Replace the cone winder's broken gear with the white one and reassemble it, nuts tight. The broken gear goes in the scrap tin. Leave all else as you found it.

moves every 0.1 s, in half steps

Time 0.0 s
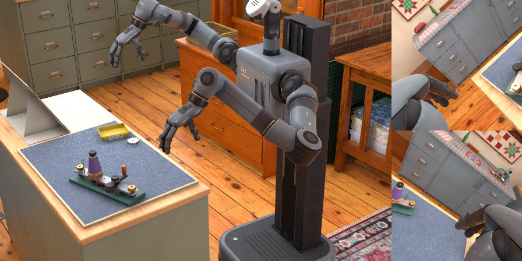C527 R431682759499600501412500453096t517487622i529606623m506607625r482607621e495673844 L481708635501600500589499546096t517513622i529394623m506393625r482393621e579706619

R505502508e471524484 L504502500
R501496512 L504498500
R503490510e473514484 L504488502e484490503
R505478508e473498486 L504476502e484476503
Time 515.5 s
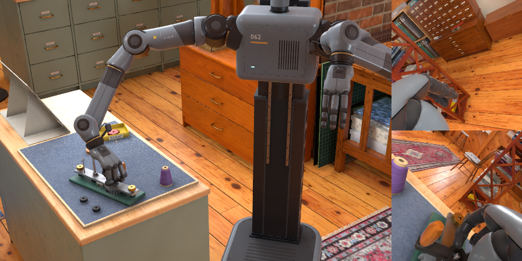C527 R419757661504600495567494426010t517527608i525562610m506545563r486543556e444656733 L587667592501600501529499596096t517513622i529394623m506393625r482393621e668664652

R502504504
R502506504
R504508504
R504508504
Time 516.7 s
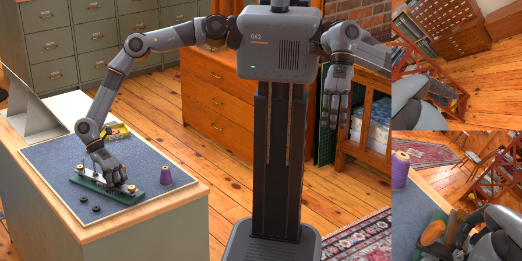C527 R419760661504600495567494426010t516527608i525562609m506545563r486543556e444658732 L587667592501600501529499596096t517513622i529394623m506393625r482393621e668664652

hold
hold
hold
hold
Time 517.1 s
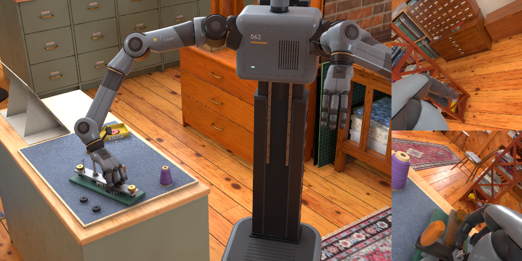C527 R419760661504600495567494426010t516527608i525562609m506545563r486543556e444658732 L587667592501600501529499596096t517513622i529394623m506393625r482393621e668664652

Rt501506498i499492496
Rt500500499i500499500
Rt500499500i500501500
Rt500498500i500502500
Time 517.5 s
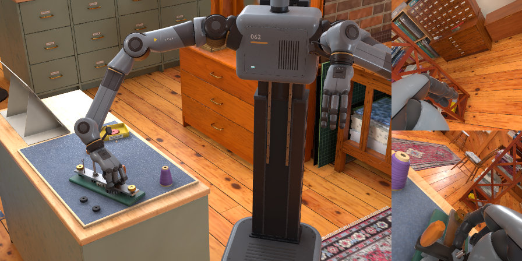C527 R419760661504600495567494426012t516526608i525564610m506545563r486543556e444658732 L587667592501600501529499596096t517513622i529394623m506393625r482393621e668664652

Rt500497500i500502499
Rt500497500i500502499
Rt501492500i501509499m500499504r500499504
Rt501490502i501512500m500498507r500497506
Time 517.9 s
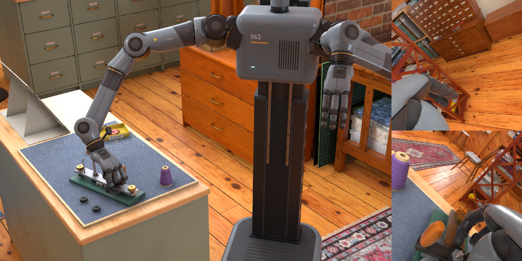C527 R419759661504600495567494426020t516520608i526569609m506544565r487542558e444658732 L587667592501600501529499596096t517513622i529394623m506393625r482393621e668664652

Rt501493500m500498508r500498507
Rm500500507r500499506
Rm500501505r500500505
hold
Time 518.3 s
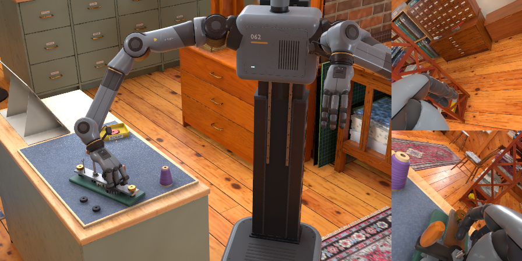C527 R419759661504600495567494426028t517515608i527577609m506544573r487540566e444658732 L587667592501600501529499596096t517513622i529394623m506393625r482393621e668664652

Rm500500502
Rm500500501
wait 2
R502488504
R502472504
